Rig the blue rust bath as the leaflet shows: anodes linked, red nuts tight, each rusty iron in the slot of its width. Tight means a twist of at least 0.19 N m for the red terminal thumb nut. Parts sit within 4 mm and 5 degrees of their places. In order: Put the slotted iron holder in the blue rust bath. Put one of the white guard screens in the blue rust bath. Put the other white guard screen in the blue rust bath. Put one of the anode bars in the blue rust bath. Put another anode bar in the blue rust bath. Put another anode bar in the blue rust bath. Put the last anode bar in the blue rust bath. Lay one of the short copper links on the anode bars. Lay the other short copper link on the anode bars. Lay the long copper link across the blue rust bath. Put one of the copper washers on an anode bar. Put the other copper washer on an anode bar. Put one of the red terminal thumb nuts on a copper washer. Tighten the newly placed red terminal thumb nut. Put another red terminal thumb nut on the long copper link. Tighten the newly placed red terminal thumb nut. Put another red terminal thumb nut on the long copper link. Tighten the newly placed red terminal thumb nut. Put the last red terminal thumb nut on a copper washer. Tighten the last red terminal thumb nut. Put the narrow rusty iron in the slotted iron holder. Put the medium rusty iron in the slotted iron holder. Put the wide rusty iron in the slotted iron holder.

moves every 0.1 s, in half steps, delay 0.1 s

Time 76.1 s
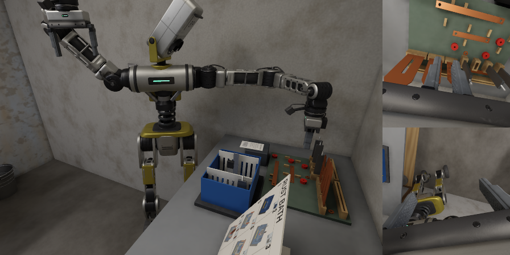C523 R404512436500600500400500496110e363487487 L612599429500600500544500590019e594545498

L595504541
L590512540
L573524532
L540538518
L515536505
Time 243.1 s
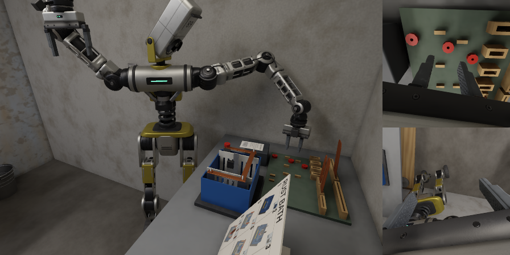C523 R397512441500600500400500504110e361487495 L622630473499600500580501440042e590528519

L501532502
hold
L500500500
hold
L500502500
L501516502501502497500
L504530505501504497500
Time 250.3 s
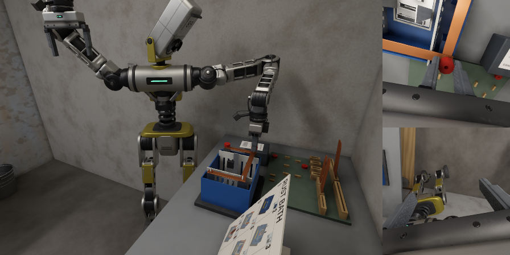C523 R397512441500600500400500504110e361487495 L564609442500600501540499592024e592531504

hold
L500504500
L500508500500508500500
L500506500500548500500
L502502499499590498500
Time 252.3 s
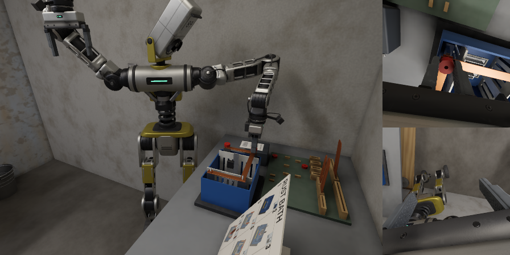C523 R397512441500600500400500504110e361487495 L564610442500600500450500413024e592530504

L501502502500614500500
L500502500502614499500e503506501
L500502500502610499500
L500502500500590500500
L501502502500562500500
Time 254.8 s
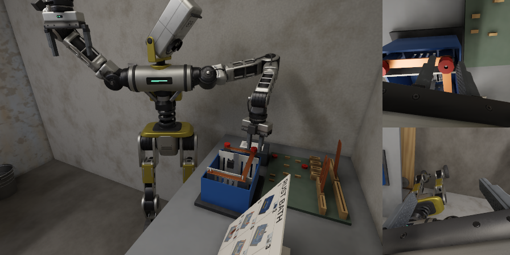C523 R397512441500600500400500504110e361487495 L564610443500600499580500440036e592530505

L500500500500382500500
L500500500500382500500e502506504
L500500500500382500500
L500500500500382500500
L500500500500380500500
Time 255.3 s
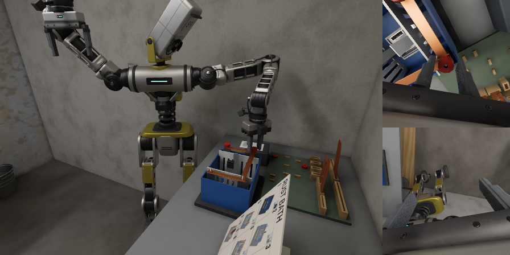C523 R397512441500600500400500504110e361487495 L564610442501600500589500545036e592531504

L500500500500380500500
L500500500500382500500
L500500500500382500500
L500500500500382500500
L500500500501384502500
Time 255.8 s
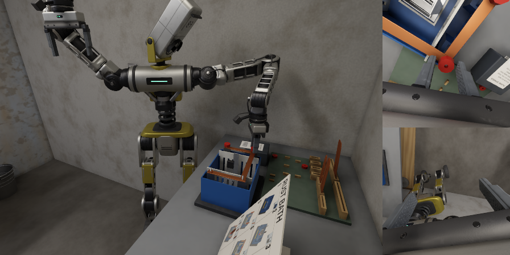C523 R397512441500600500400500504110e361487495 L564610442501600500499500600036e592530504

L500500500501396502500
L500500500500414500464
L500500500500450500500
hold
L500500500500498500500
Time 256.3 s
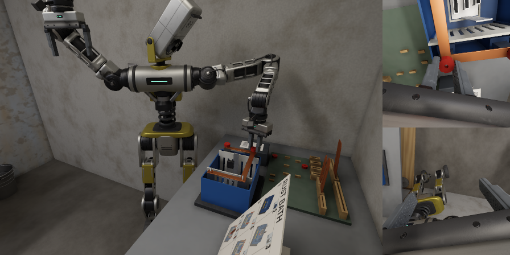C523 R397512441500600500400500504110e361487495 L564610442500600500432499573024e592530504

hold
hold
L500500500500550500500e502506504
L500500500500598500500
L500500500500616500500
L500500500500618500500
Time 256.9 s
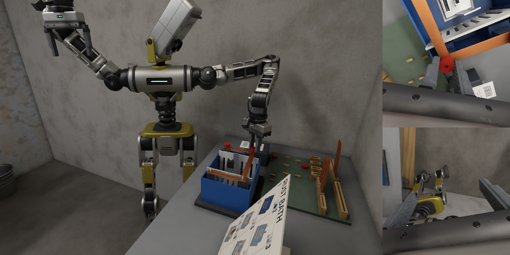C523 R397512441500600500400500504110e361487495 L564610442500600501462499593024e592531504

L500500500500620500500
L500500500500618500500
L501500502500618500500
L501500502500618500500
L501500502500618500500
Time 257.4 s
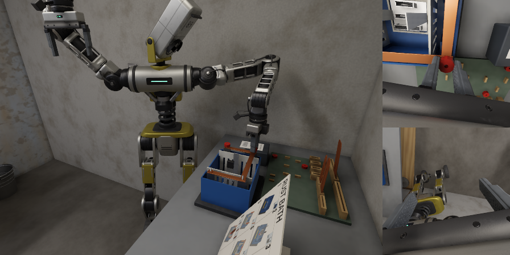C523 R397512441500600500400500504110e361487495 L564610442500600500566500575024e592531504

L501500502500620500500
L501500502500620500500
L500500500500618500500
L500500500500618500500e502504504
L500500500500618500500
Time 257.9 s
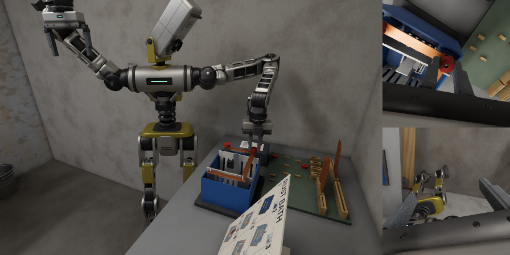C523 R397512441500600500400500504110e361487495 L564610442500600499597500474024e592530504

L501500502500618500500
L503500501500620500500
L502500499500620500500
L502500499500618500500
L502500499500618500500
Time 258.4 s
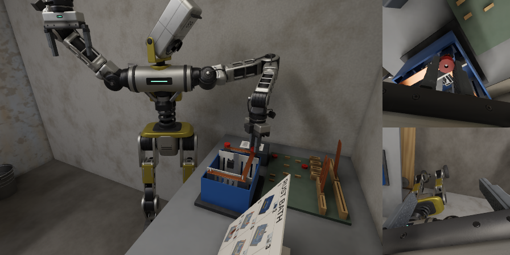C523 R397512441500600500400500504110e361487495 L564610442499600499519499402024e592530505

L502500499499618498500
L502500499499618498500
L502500499500618500500
L502500499500618500500
L502500499499616498500e502510499
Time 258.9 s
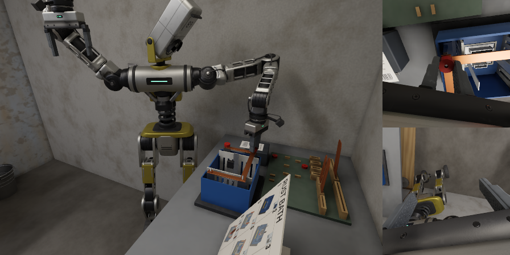C523 R397512441500600500400500504110e361487495 L564610442499600500421499439024e592530504

L500500500499604498500
L500500500499586498500
L500500500500550500500
L502500499500518500513
hold
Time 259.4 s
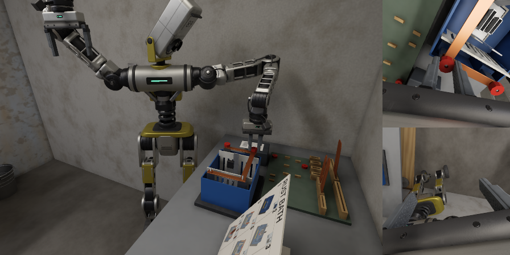C523 R397512441500600500400500504110e361487495 L564610442499600500402499518024e593531504

hold
hold
L498500501500490500500
L498500501500450500500
L500500500500406500500
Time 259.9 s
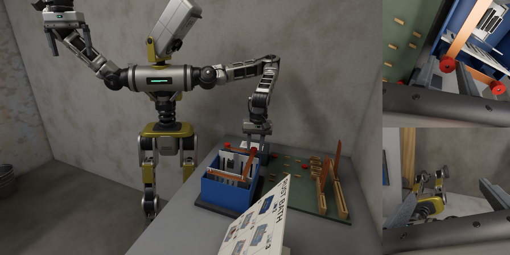C523 R397512441500600500400500504110e361487495 L564610442499600500401499517037e592531504

L500500500500386500500
L500500500500382500500
L500500500500382500500
L500500500500382500500
L500498500501382502500
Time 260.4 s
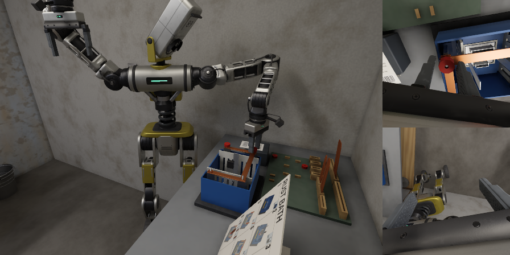C523 R397512441500600500400500504110e361487495 L564610442500600500433500426037e592530504

L500498500501382502500
L500500500500380500500
L500500500500380500500
L500500500500382500500e501506502
L500500500500382500500
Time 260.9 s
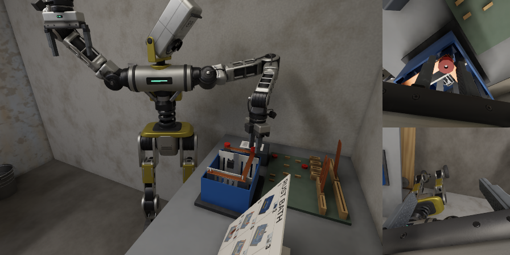C523 R397512441500600500400500504110e361487495 L564610442500600500537500407037e592529504

L500500500500382500500
L500500500500382500500
L500500500500382500500
L500500500500382500500
L500500500500382500500
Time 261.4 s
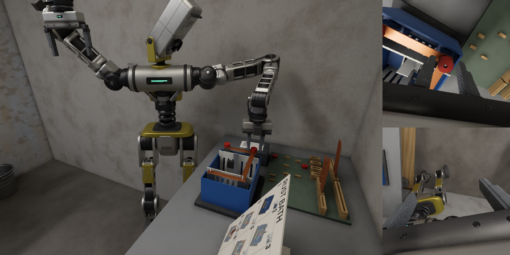C523 R397512441500600500400500504110e361487495 L564610442500600499600500492037e592530504

L500500500500382500500
L500500500500380500500
L500500500500380500500
L500500500500382500500
L500500500500382500500e502506504
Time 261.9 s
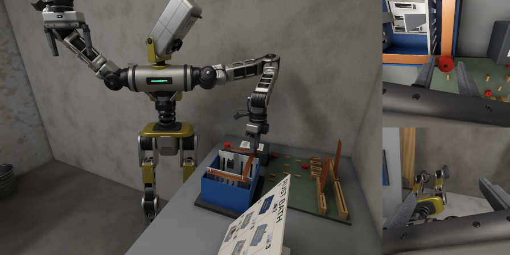C523 R397512441500600500400500504110e361487495 L564610442501600500551500586037e592530504

L500500500501382502500
L500500500501384502500
L500500500502396499500
L500500500502414499463
L500500500500450500500
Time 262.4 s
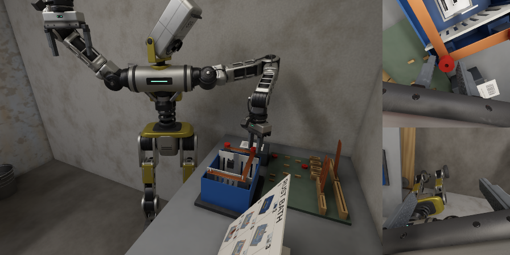C523 R397512441500600500400500504110e361487495 L564610442500600501449500586037e592531504

hold
L500500500500498500500
hold
hold
L500500500500550500500
L500500500500598500500
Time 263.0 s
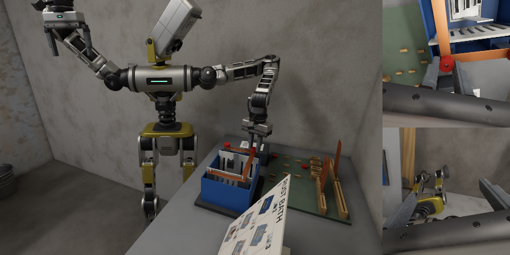C523 R397512441500600500400500504110e361487495 L564610442500600501431500573024e592531504

L500500500500616500500
L500500500500618500500
L500500500500620500500
L501500502500620500500
L501500502500618500500
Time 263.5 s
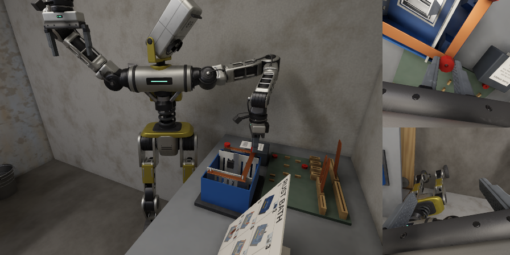C523 R397512441500600500400500504110e361487495 L564610442501600500527500596024e592530504

L501502502500618500500e501506502
L501502502500618500500
L501502502500618500500
L501502502502618499500
L501502502502620499500
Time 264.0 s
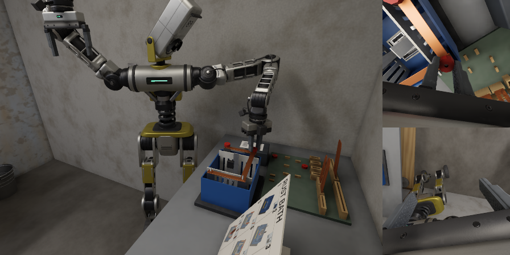C523 R397512441500600500400500504110e361487495 L564610442500600499598500519024e592531504

L501502502500620500500
L501502502500618500500
L503502501502618499500
L503502501502618499500
L503502501500618500500
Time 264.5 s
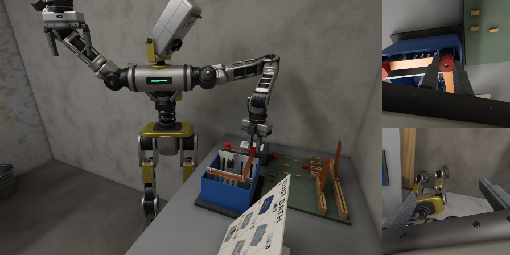C523 R397512441500600500400500504110e361487495 L564610442500600499560500420024e592530504

L503502501500618500500
L503502501499618498500
L503502501500620500500
L503502501502620499500e502510499
L502502499499618498500
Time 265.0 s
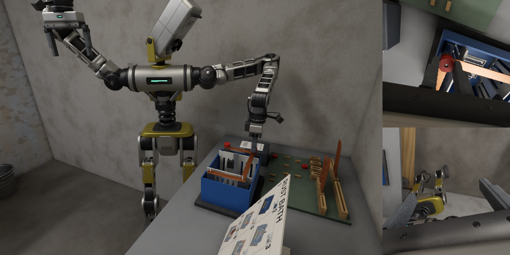C523 R397512441500600500400500504110e361487495 L564610443499600500455499411024e592529504

L502502499500618500500
L502502499500616500500
L502502499500604500500
L502502499500586500500
L502502499500550500500
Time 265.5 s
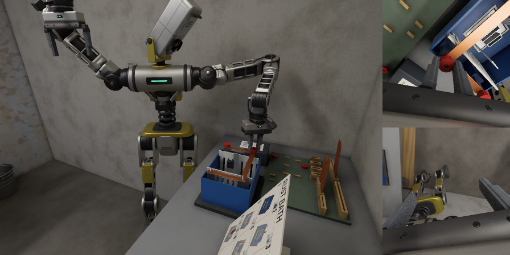C523 R397512441500600500400500504110e361487495 L564610443499600500400499496024e592530504

L502502499500518500513
hold
hold
hold
L497498499500492500500
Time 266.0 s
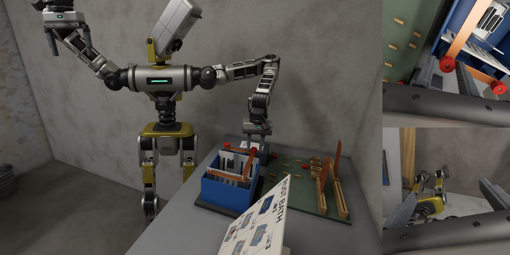C523 R397512441500600500400500504110e361487495 L564610443500600501402499519037e592530504

L499500498500450500500
L500500500500406500500
L500500500500386500500
L500500500500382500500
L500500500500382500500
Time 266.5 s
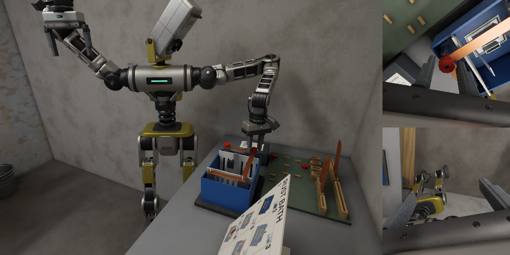C523 R397512441500600500400500504110e361487495 L564610442499600500407500462037e592530504

L500500500500382500500e501506502
L500500500500380500500
L500500500500380500500
L500500500500382500500
L500500500500382500500
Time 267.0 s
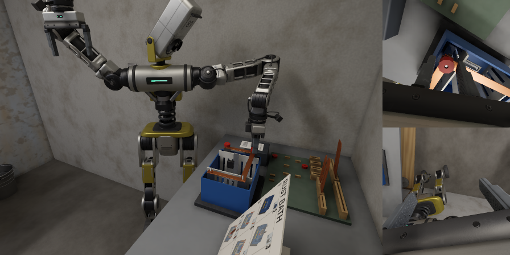C523 R397512441500600500400500504110e361487495 L564610442500600500494500400037e592531504

L500500500500382500500
L500500500500382500500
L500500500500382500500
L500500500500382500500
L500500500500382500500
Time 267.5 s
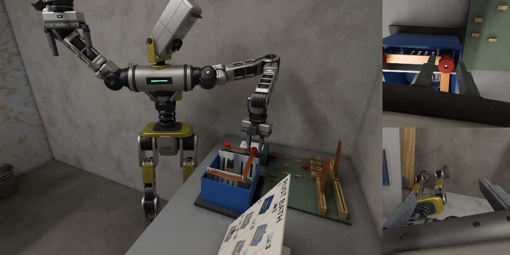C523 R397512441500600500400500504110e361487495 L564610442500600500586500450037e592530504

L500500500500382500500
L500500500500380500500
L500500500500380500500e501506502
L500500500500382500500
L500500500500382500500
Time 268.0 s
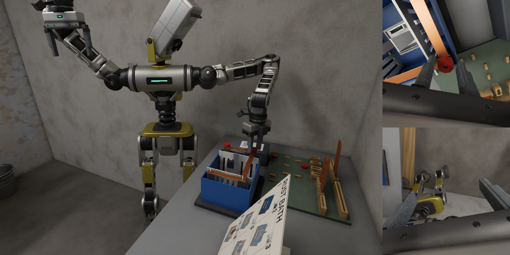C523 R397512441500600500400500504110e361487495 L564610442500600500583500556037e592530504

L500500500502382499500
L500500500500382500500
L500500500500382500500
L501500502500384500500
L500500500500396500500
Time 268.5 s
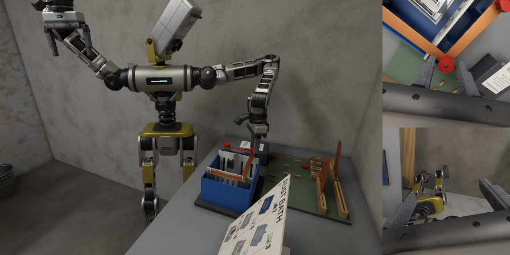C523 R397512441500600500400500504110e361487495 L564610442500600500487500599037e592531504

L500500500500414500463
L500500500500450500500
hold
L500500500500498500500
hold
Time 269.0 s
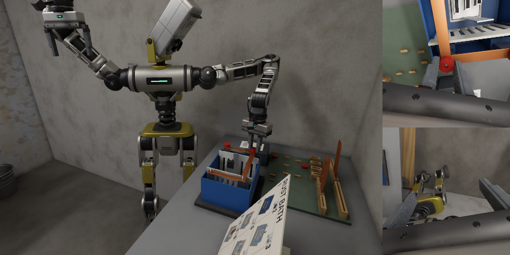C523 R397512441500600500400500504110e361487495 L564610442500600500432500573025e592530504

hold
L500500500500550500500
L500500500500600500500
L500500500500616500500e501508502
L500500500500618500500
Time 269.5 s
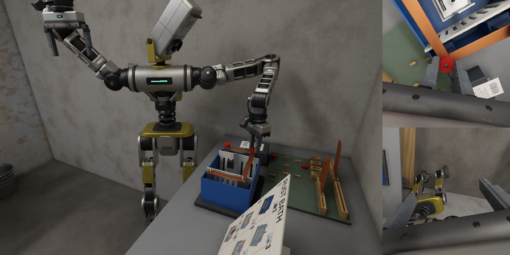C523 R397512441500600500400500504110e361487495 L564610442500600500472500596025e592530504

L500500500500618500500
L500500500502618499500
L501500502502618499500
L501500502500620500500
L501500502500620500500
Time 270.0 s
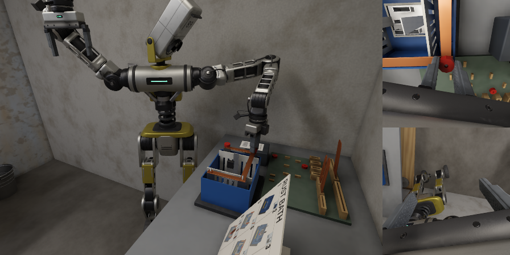C523 R397512441500600500400500504110e361487495 L564610442500600500574500568025e592531504

L501500502500618500500
L501500502502618499500
L501500502501618497500
L501500502500618500500
L503500501500618500500
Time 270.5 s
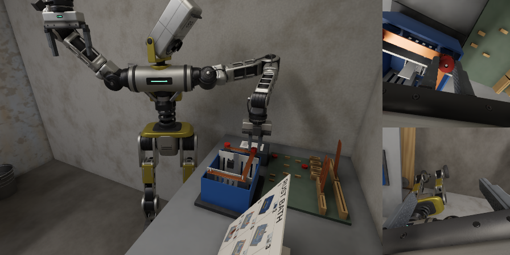C523 R397512441500600500400500504110e361487495 L564610442500600499593500464025e592530504

L503500501499620498500
L503500501500620500500
L503500501500618500500
L503500501499618498500e501508502
L502500499499618498500
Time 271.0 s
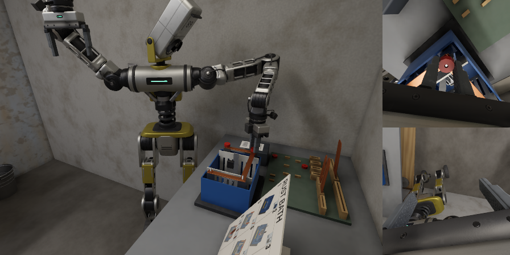C523 R397512441500600500400500504110e361487495 L564610442499600499509499400024e592529504

L500500500500618500500
L500500500500618500500
L500500500500620500500
L500500500500620500500
L500500500500616500500
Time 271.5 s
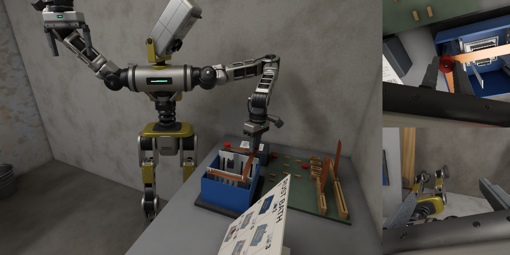C523 R397512441500600500400500504110e361487495 L564610442499600500414499449024e592530504

L500502500502604499500
L500502500502586499500
L501500502500550500500
L501500502500518500513
hold
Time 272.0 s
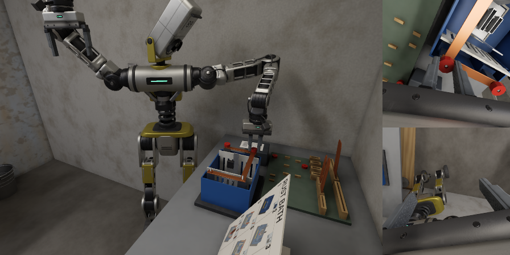C523 R397512441500600500400500504110e361487495 L564610442500600500402500519024e592530504

hold
hold
L500500500500492500500
L500500500500450500500
L500500500500406500500
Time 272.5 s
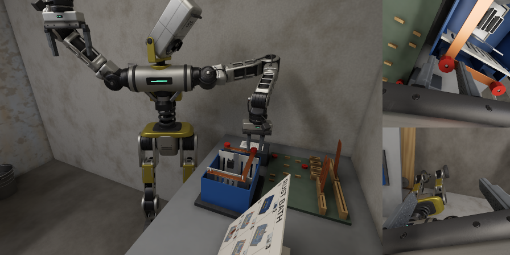C523 R397512441500600500400500504110e361487495 L564610443500600500401500513037e592530504

L499500498500386500500
L500500500500382500500
L500500500500382500500
L500500500500382500500
L500500500500382500500e502504504
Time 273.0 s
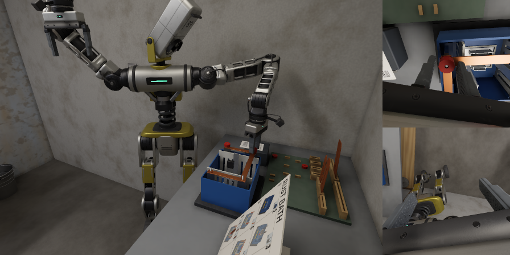C523 R397512441500600500400500504110e361487495 L564610443500600500441500419037e592530504

L500500500498380501500
L500500500498380501500
L500500500500382500500
L499500498500382500500
L500500500500382500500
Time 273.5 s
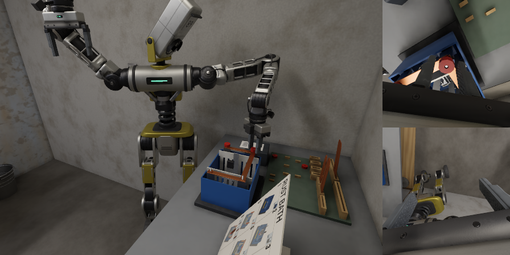C523 R397512441500600500400500504110e361487495 L564610442500600500547500411037e592530504

L500500500500382500500
L500500500500382500500
L500500500500382500500
L502500499500382500500
L500500500500382500500e502504504
